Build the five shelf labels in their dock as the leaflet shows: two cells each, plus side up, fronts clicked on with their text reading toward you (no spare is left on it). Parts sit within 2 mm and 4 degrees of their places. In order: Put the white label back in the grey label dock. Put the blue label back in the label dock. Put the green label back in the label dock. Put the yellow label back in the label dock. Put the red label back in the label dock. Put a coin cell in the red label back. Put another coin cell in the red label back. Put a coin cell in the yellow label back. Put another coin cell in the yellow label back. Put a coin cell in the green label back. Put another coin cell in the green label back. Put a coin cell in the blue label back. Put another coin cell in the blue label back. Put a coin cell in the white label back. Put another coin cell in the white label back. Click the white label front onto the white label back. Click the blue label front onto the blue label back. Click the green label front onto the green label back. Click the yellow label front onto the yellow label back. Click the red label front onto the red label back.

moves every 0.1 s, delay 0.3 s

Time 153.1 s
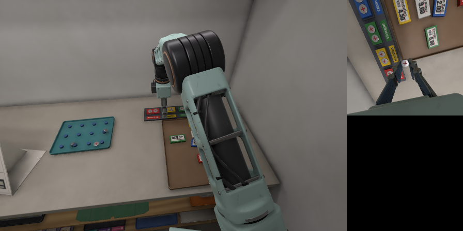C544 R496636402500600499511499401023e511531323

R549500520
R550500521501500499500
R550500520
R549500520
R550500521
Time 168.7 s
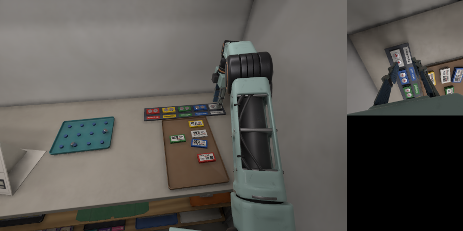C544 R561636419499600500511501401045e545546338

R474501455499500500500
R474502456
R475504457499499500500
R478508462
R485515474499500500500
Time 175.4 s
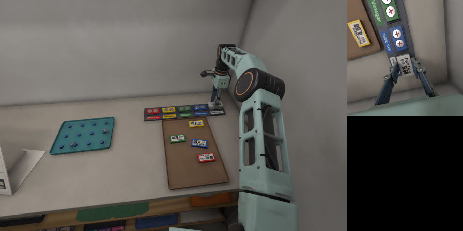C544 R561643429500600500489500599039e558559342

hold
R500502500
R501504500
R501505500
R501504500
R500504500
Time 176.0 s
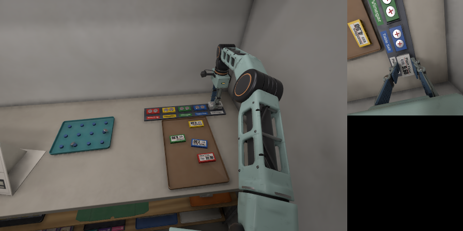C544 R561643429500600499489501599039e557561342

R500503500
R500504500
R500506500
R500510500
R500513500
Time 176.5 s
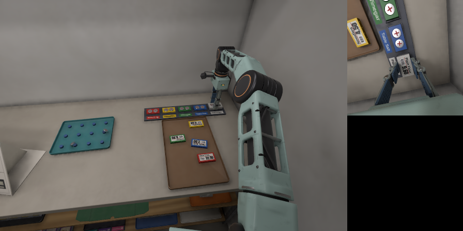C544 R561645429500600499489501599039e558562342

R500516500
R500519500
R500520500
hold
R500521500
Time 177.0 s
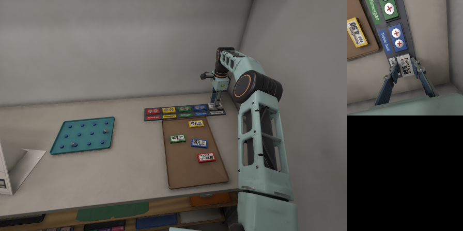C544 R561646430500600500489500599039e558562343

R500520500
R500516500
R500511499
R500507499
R500504499
R500502499
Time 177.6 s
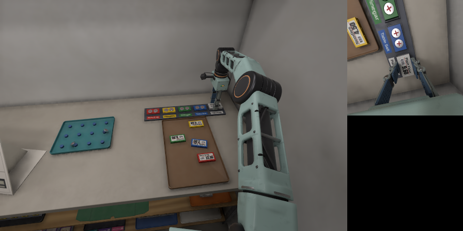C544 R561646430500600500489500599039e558562344

R500501499
hold
hold
hold
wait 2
R500501500500500500510
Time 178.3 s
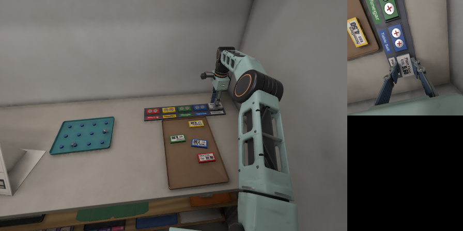C544 R561646429500600500489500599039e558561342

R500501500500500500508
hold
hold
R499494500
R499484499
R495478490500501500500
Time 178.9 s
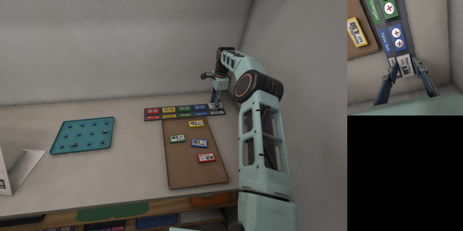C544 R561646429500600500489500599047e558561342

R489478475500502501500
R484482463500504500500e510447472
R482491456500505500500e506451470
R480498454499505500500e500456470
R480500453499506500500
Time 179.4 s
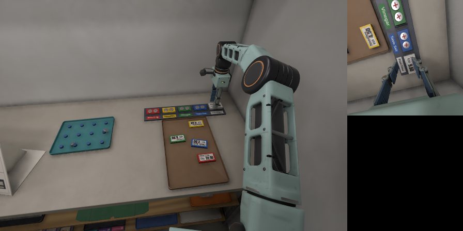C544 R558637421499600500491500600047e559550337

R479500453499506501500
R480500453499506501500
R480500454499506500500
R479501453499506500500
R480502454499505500500
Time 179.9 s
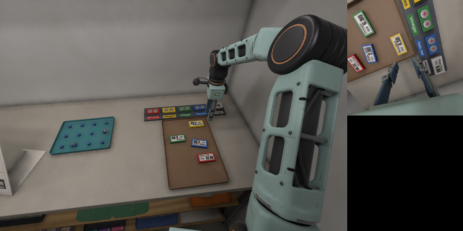C544 R547636396500600501502499600047e559526321

R481505454499504500500
R484510463499504500500
R489517476
R494517488
R498512496499500501500
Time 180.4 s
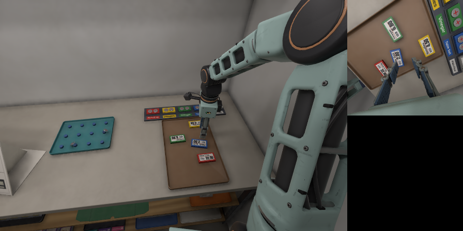C544 R536637371500600501512499599047e553512306

R500506499
hold
hold
hold
hold
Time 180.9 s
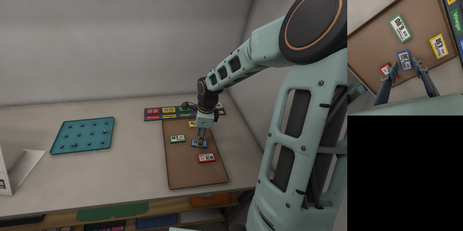C544 R533644366500600500514500599047e551512306

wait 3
R500505500
R501510500
R501511500
R501509499
R500507499
R500504500
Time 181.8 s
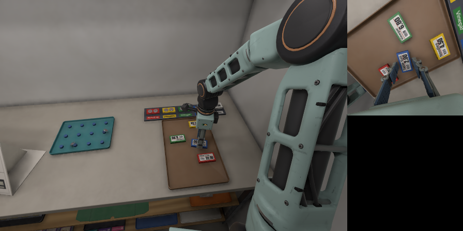C544 R534646367500600500514500599047e551513307

R500502500
R500501500
hold
R500500500500500500483
hold
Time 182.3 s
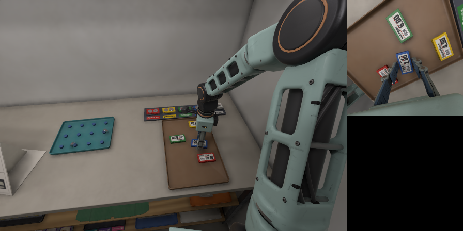C544 R534649366500600500514500599047e552514309

hold
hold
hold
hold
hold
hold
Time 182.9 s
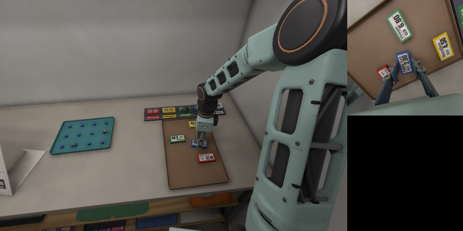C544 R534649366500600500514500599039e552514309

R500489501500503500500
R500478503500507500500
R501473511500518500500
R502476520500529500500
R503483526499534500500
R504490527500536500500
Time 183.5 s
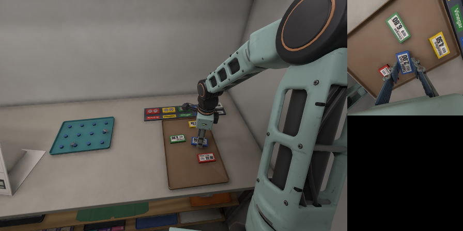C544 R534644367500600501519499598039e551512307

R504495527500537500500
R503498525501536500500
R503500525501535499500
R503500524501536499500
R502500523500537500500
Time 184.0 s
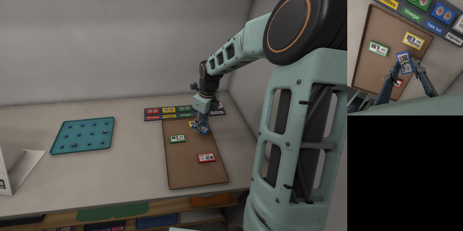C544 R536636380500600500573500568039e547514310

R503500523501536500500
R503500523501536500500
R503500523501536500500
R503500523500537500500
R503500523500536500500
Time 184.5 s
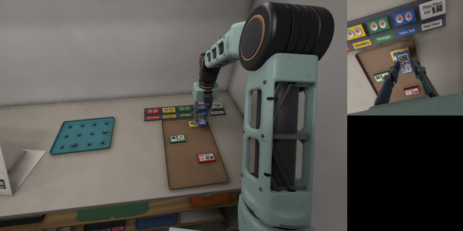C544 R537636392500600500599500512039e542520318

R503500524501536500500
R502500525501536499500
R503501527500537499500
R503502528500536500500
R504504531501536500500
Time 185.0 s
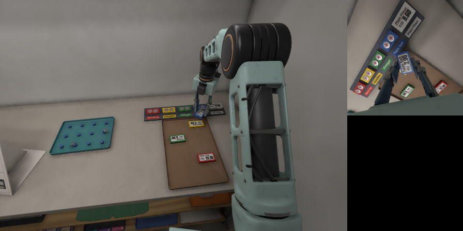C544 R539636406500600500580499441039e537529326

R504506531501533500500
R503512525501525500500
R503516517501516500500
R502513509501507500500
R500507503
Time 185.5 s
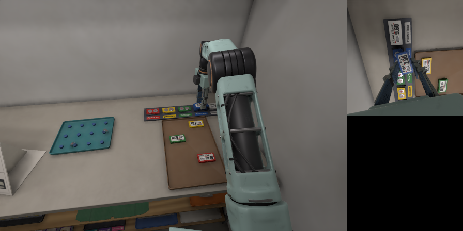C544 R541637422501600498526498403039e534546338

hold
R499500500
hold
hold
hold
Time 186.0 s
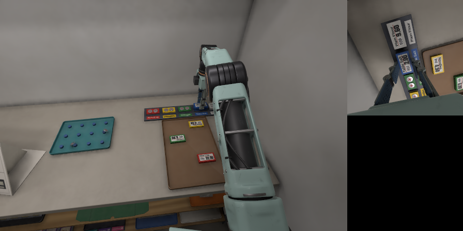C544 R542643426500600499511499401039e535553341

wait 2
R500503500
R499505500
R499505500
R499503500
R500503500
R500504500
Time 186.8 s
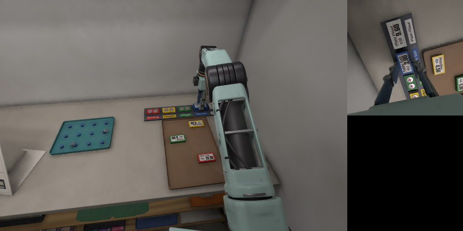C544 R541644426500600499511499401039e535554342

R500505500
R500506500
R500509500
R500513500
R500516500
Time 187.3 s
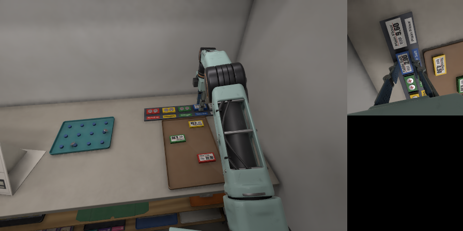C544 R541646427500600499511499401039e535555342

R500518500
R500519500
hold
hold
hold
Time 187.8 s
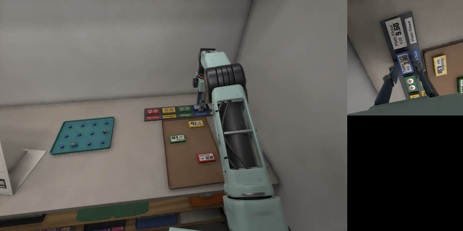C544 R541646428501600500511500401039e535555343

R500515500
R500510500
R500506500
R500503499
R500502499
R500501500
hold
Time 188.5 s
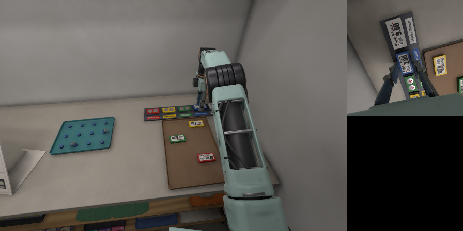C544 R541646427500600500511499401039e535555342

hold
hold
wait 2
R500501499500501500510
R500501499500501500508
R500500500500500500500
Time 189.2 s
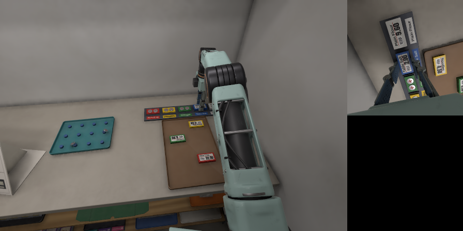C544 R541646427500600499511499401039e535555342

hold
R500493500
R499483498
R493476489
R483478473500499500500
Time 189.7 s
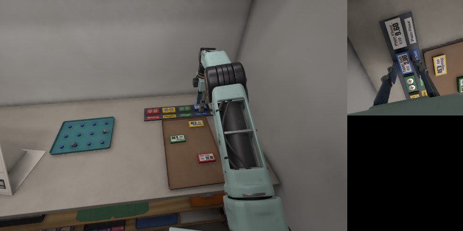C544 R541646426500600499511499401047e535554342

R475485460
R473493455500499500500
R473498454
R473499454499499500500
R473500453
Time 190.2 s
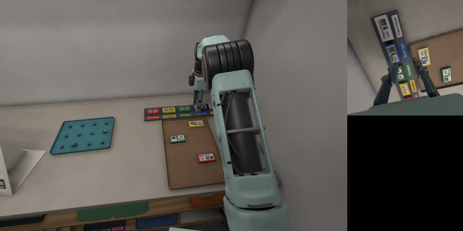C544 R533636413500600500512500401047e530538333

R473500453499499500500
R472502454499498500500
R472505455
R477510462
R485516475
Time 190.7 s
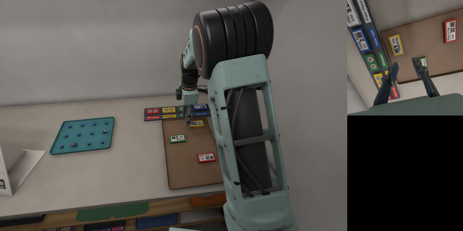C544 R518636388500600501514501401047e523520315

R493518487
R497513495
R499506499
hold
hold
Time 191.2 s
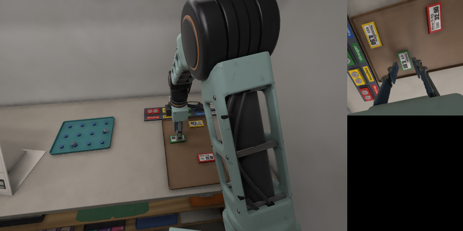C544 R509643373501600500515500401047e518515307

hold
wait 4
R499505501
R499509501500499500500
R499510501
R500509500
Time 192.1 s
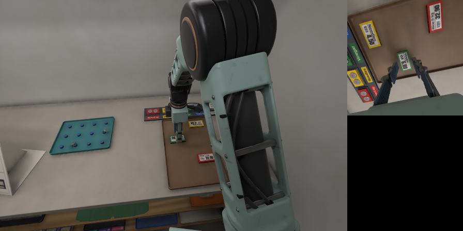C544 R509644373500600500515500401047e518516308

R500507500
R500505500
hold
R500501500
R500501500500500500483
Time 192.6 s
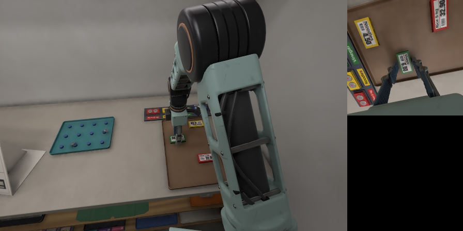C544 R508649374500600500515500401047e517518311

hold
hold
hold
hold
hold
